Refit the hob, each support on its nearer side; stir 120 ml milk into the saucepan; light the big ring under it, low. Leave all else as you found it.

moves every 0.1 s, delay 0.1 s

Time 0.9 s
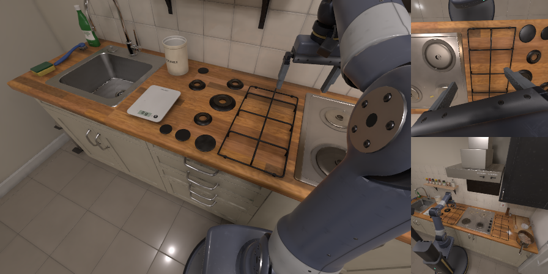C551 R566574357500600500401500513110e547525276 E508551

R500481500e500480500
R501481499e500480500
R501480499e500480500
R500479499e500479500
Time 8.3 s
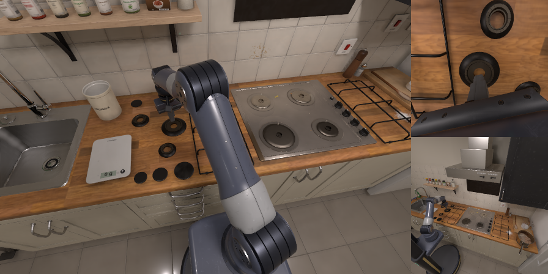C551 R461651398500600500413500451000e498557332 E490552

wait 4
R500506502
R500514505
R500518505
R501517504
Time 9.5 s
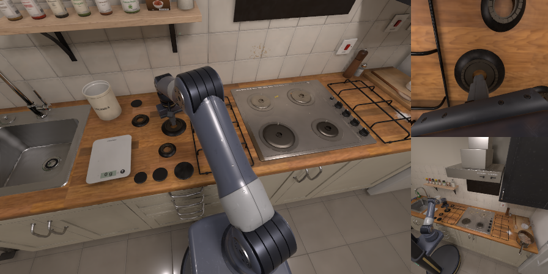C551 R461663400500600500413500451000e496563336 E490552

R501506500
R501501499500499500514
R501499499
hold
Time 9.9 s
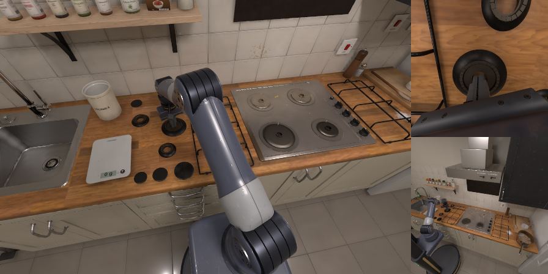C551 R461665400500600500413500451010e496564337 E490552

hold
hold
hold
R501488499
R503476499500501500500
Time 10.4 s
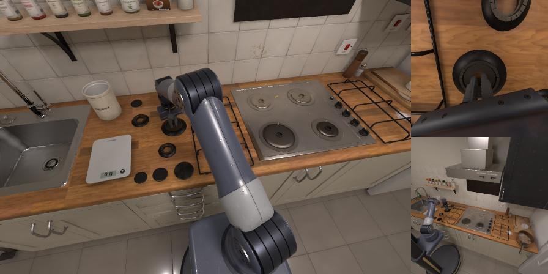C551 R461663400500600500413500451011e496563336 E490552

R509468498500505501500
R518466497500508500500
R530468497500512500500
R541473497500514500500
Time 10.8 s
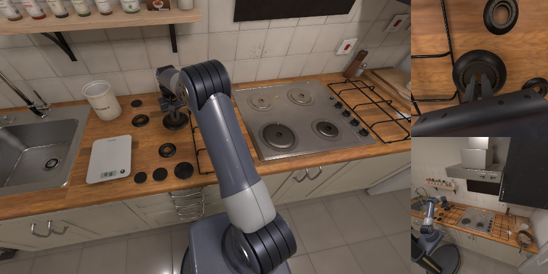C551 R466651400500600500409500459011e500557333 E490552

R551483498500515500500
R558491499500516500500
R561496499500517500500
R563498499500517500500
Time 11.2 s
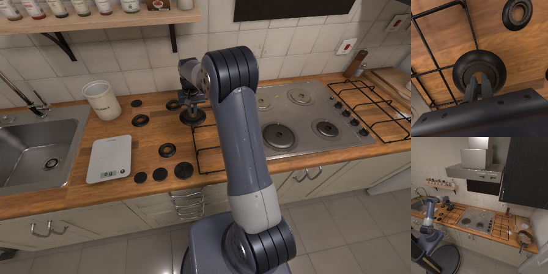C551 R492645399500600500401500485011e515547328 E490552

R563500500500516500500
R563501500500516500500
R561501500500515499500
R562501500500515499500
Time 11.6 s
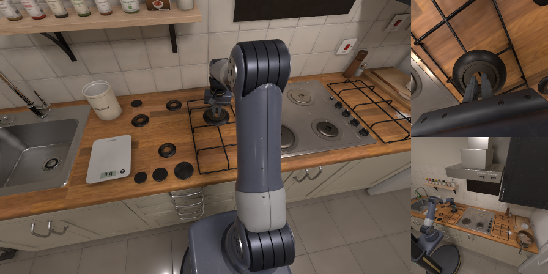C551 R520645400500600500400500510011e527544328 E490552

R561502500500515500500
R561503500500515500500
R557503500500514499500
R551502500500513499500
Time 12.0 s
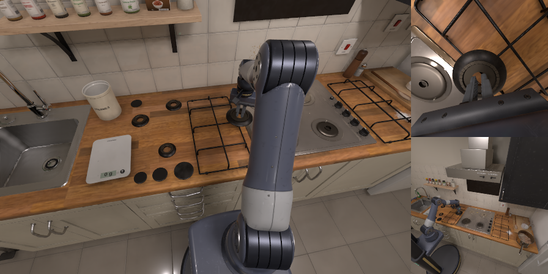C551 R546647400500600500405500532011e539545329 E490552

R538500500500510500500
R524500499500506500500
R512500499500503499500
hold
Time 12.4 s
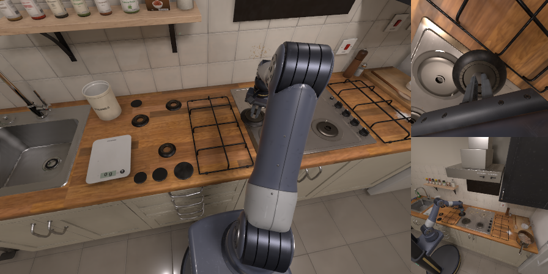C551 R558647400500600500409500542011e544546330 E490552

hold
hold
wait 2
R499499499
hold
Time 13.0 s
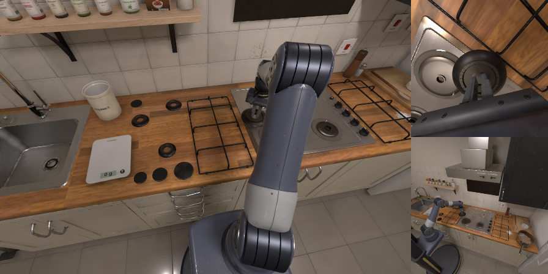C551 R558647400500600500409500542011e544546330 E490552

hold
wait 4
R509502494
R520505489
R532508484
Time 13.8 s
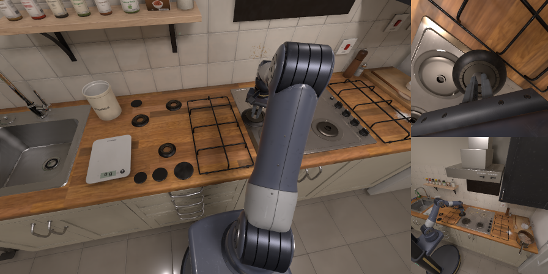C551 R560648399500600500409500542011e546546329 E490552

R539510481500500501500
R543511479
R543512478
R536511482
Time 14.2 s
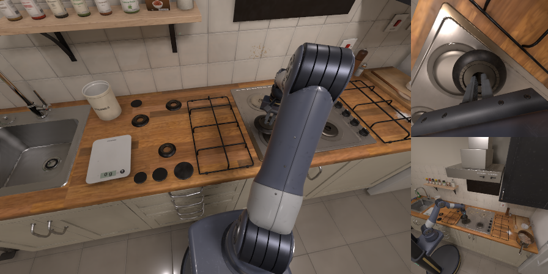C551 R577653391499600500409499542011e555546327 E490552

R527510486499500500500
R516512491
R507513496
R502508498500500499500
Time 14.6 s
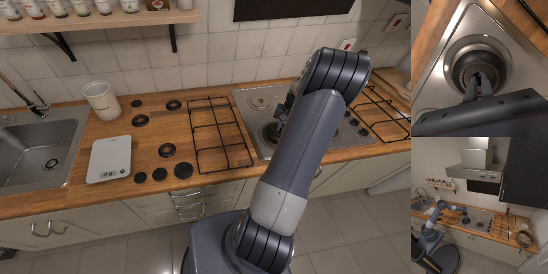C551 R587659386499600499409499542011e560549327 E490552

hold
hold
hold
R500501500
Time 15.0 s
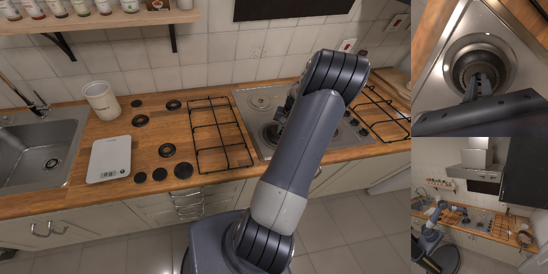C551 R588660386500600499409500542011e560549328 E490552

R500503500
R500504500
R499505499
hold
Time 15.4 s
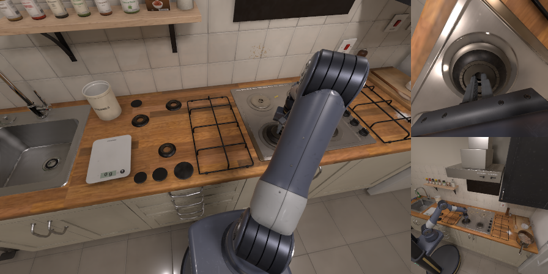C551 R588661386500600500409500542011e560549328 E490552

hold
R499501499
R500497499
hold
R500497499
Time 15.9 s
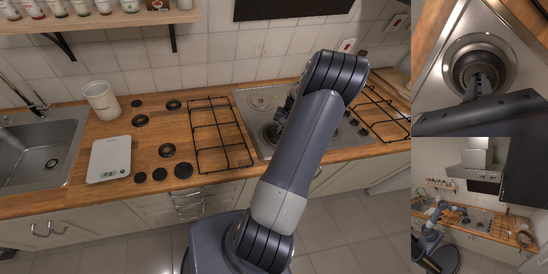C551 R588661386499600499409500542011e560549328 E490552

hold
hold
R500501499
R500503499
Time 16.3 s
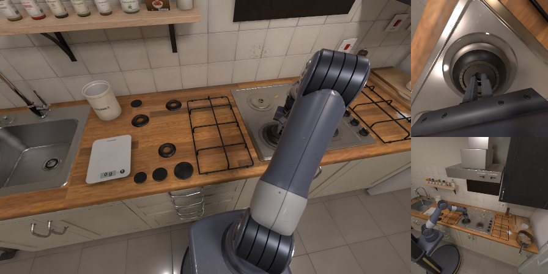C551 R588660386500600499409500542011e560549328 E490552

R499504499
R499505500
hold
hold
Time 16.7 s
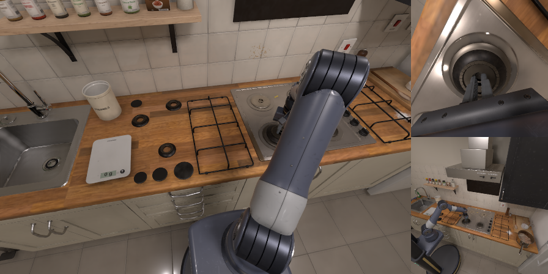C551 R588661386499600499409500542011e560549328 E490552

R499501499
R499497498
hold
R499497499
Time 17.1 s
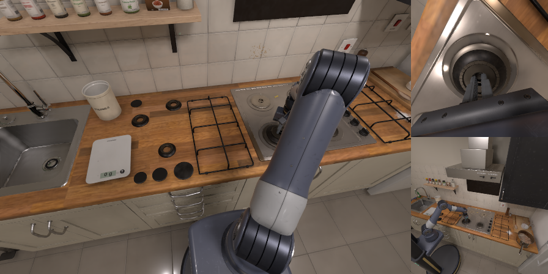C551 R588661386499600499409500542011e560549328 E490552

hold
hold
R500501500
R500503500
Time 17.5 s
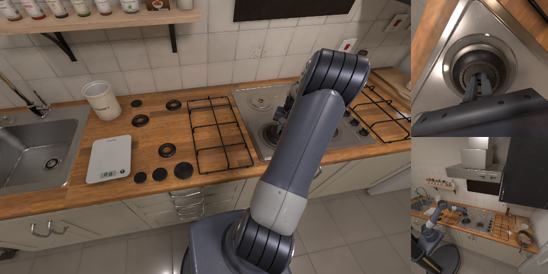C551 R587660386500600499409500542011e560549328 E490552

R500504500
R500503499
R500502499
hold
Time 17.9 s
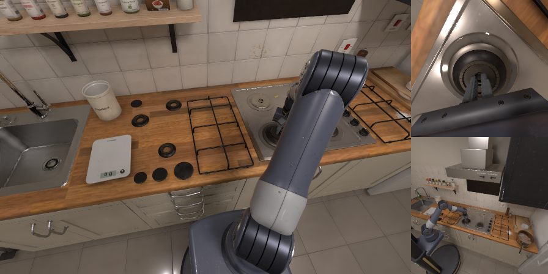C551 R588662386500600499409500542011e560550328 E490552

hold
R500500499500500501494
R500500499500500501494
R500500499500500501495
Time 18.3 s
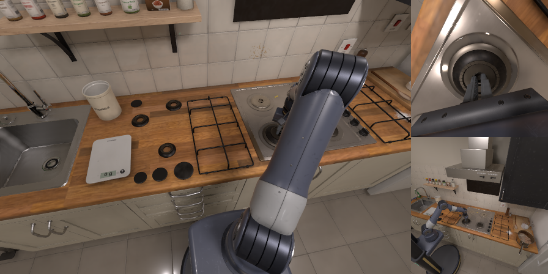C551 R588662386500600499409500542001e560550328 E490552

R500499499500500500500
hold
hold
hold
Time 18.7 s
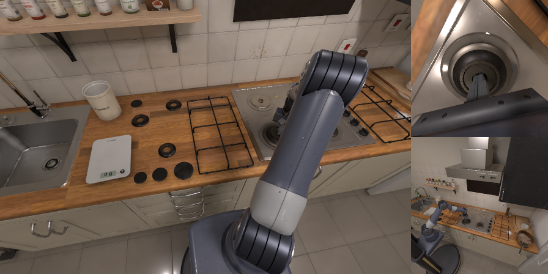C551 R588662386500600499409500542000e560550328 E490552

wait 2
R498489500500500500540
R494479500500499500540
R477479503501496500540
R459483506502492499540
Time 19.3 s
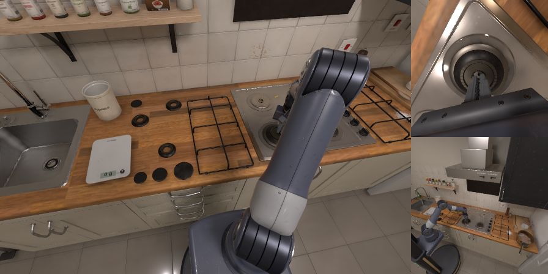C551 R585657386500600499409500541015e557546326 E490552

R447485508502490499540
R442486508502489499540
R441489509503489500540
R440491509503488500540
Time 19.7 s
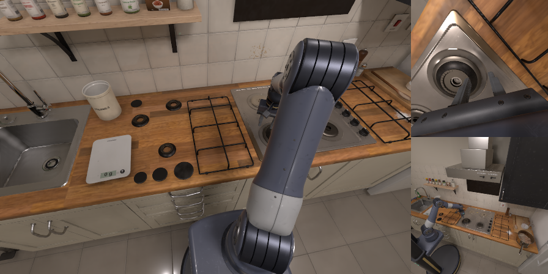C551 R566651389501600502404501529047e547542324 E490552

R441493509502489500540
R440495508502489500540
R441497508503488500533
R441498508503489501500
